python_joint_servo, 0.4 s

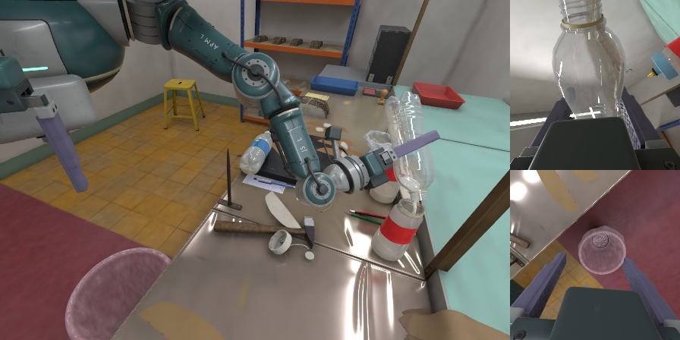R joints 92 4 -76 91 -88 104 -92, 294 23 1017, 0 0 -100, 0 -100 0, 80. L joints 63 45 -119 41 8 -92 6, 342 627 992, 3 97 26, -64 22 -74, 57. Torso joints 556. Camera 583 174 1208, -73 33 -59, 39 92 4
right.servo_j([1.599, 0.065, -1.322, 1.590, -1.537, 1.820, -1.608])
right.gripper.move(0.080)
left.servo_j([1.098, 0.790, -2.073, 0.710, 0.148, -1.605, 0.110])
left.gripper.move(0.057)
torso.move(0.556)

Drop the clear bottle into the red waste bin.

left.servo_j([1.109, 0.775, -2.098, 0.689, 0.132, -1.594, 0.012])
left.gripper.move(0.054)
